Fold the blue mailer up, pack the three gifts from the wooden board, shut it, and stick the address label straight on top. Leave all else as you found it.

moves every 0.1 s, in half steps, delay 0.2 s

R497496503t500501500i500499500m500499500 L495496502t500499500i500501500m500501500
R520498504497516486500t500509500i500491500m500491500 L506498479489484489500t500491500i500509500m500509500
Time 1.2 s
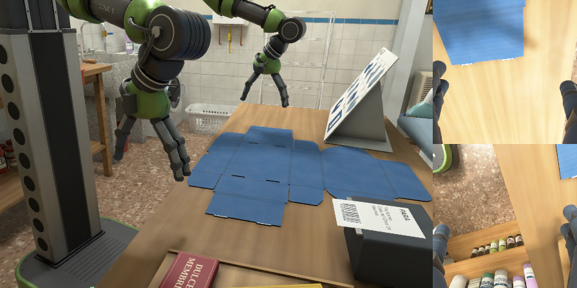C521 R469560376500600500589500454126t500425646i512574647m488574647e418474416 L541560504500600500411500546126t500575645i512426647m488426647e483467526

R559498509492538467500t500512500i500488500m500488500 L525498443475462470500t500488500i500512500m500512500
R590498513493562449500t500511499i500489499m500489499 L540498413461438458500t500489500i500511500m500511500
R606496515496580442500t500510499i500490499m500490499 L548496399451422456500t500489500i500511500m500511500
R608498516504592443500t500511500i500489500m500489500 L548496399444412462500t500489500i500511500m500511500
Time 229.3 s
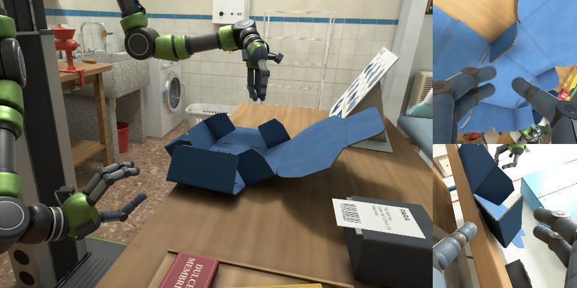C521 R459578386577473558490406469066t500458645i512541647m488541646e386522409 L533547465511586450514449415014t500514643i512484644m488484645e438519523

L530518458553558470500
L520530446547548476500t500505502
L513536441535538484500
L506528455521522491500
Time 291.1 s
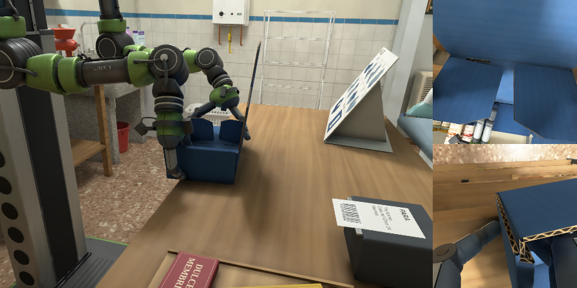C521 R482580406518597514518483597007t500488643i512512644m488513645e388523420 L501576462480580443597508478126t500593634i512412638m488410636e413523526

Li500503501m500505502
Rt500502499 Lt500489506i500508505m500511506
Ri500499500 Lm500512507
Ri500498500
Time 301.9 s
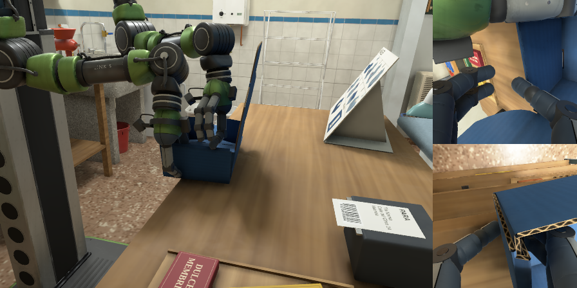C521 R480579407516598515523481596003t500488643i512508645m488510645e388523420 L497557401486564424541573554021t500518645i512480647m488480647e438513497

L500514554470468535500t500506500m500496500
L492554542463462539500t500497499m500498500
L488564523468468530500t500492499i500499500
Rt500513495m500480488 L492544510480480518500t500492499
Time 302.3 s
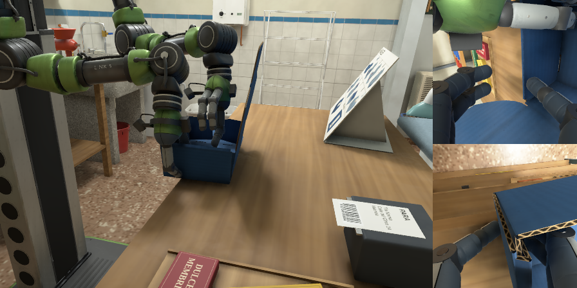C521 R480579407516598515523481596003t500488643i512508645m488510645e388523420 L497556407488553416523584550041t500534647i512477647m488477647e436516502

hold
hold
hold
hold
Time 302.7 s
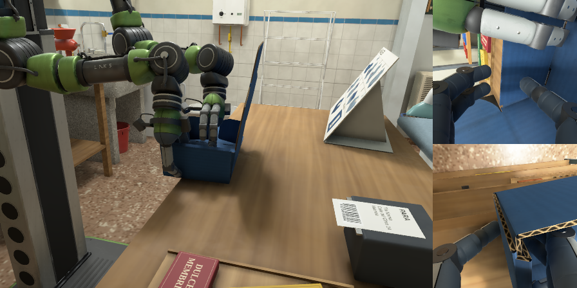C521 R480579407516598515523481596003t500488643i512508645m488510645e388523420 L497563409494542409508591541033t500526646i512476647m488476647e432518508

L494506493499502497500
L493514486496504498500
L493518484496504498500
R498498499503500499500 L496516490
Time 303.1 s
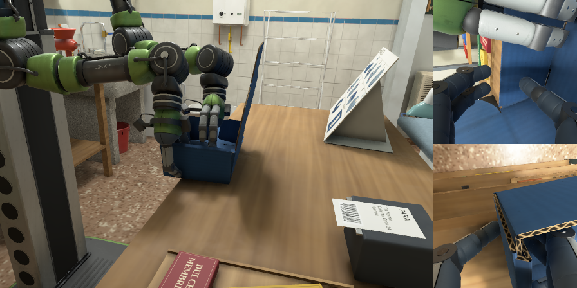C521 R480579407516598515523481596003t500488643i512508645m488510645e388523420 L496563408493541409509591541033t500526646i512476647m488476647e432518508

L499514493498502499500
L497512497
L498508499498500499500
hold
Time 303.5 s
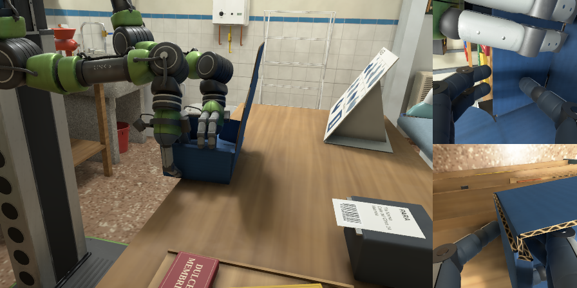C521 R480579407516597516523481595003t500488643i512508645m488509645e388523420 L496566406492540409510592539033t500526646i512476647m488476647e433518506

hold
hold
L498502499
R499498502 L498506499
Rt500512496 Li500501500
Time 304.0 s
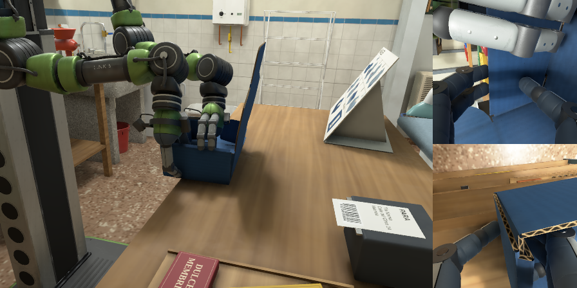C521 R480579407516597516523481595003t500488643i512508645m488509644e388523420 L496567406492539408510592538033t500525645i512476647m488476647e433517506

R499498502500500500500t500509497i500487494m500485492
Rt500503499i500496498m500495498 Lm500502500
Rt500499500i500501500m500501500
Rt500498500i500502500m500502500 Li500503499m500503499
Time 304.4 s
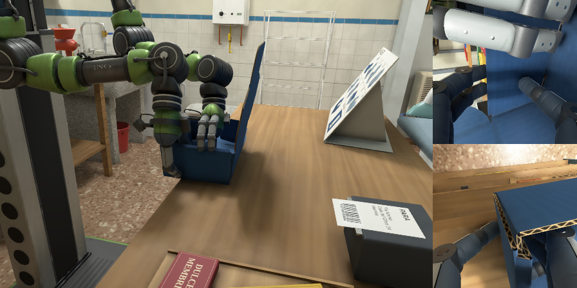C521 R480579407516597516523481595004t500488643i512508645m488509644e388523420 L496568406492539408510592538034t500525645i512475647m488474647e433517506

Rt500498500i500503500m500503500 L497500501
Rt500497500i500504500m500504500 Lm500504499
Rt500493501i500509501m500507501
Ri500509501m500507501 Lt500499500
